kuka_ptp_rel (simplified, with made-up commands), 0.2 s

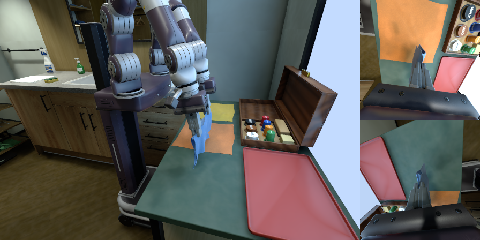R joints 31 3 36 109 14 22 -130, 377 -355 156, 22 -2 -98, -97 6 -22, 3. L joints -53 33 20 77 -13 43 -31, 387 -185 155, 20 -1 -98, 98 -6 20, 2. Torso joints 700. Base. Camera 453 -807 431, -25 86 -45, 97 26 -4

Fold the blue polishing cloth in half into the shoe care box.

R: PTP_REL {A1 -6.58, A2 -1.29, A3 -0.34, A4 2.39, A5 -1.82, A6 -1.97, A7 7.84}
R: GRIP(5.4)
L: PTP_REL {A1 3.38, A2 -4.95, A3 2.35, A4 5.71, A5 -1.17, A6 -3.83, A7 -1.72}
L: GRIP(0.0)
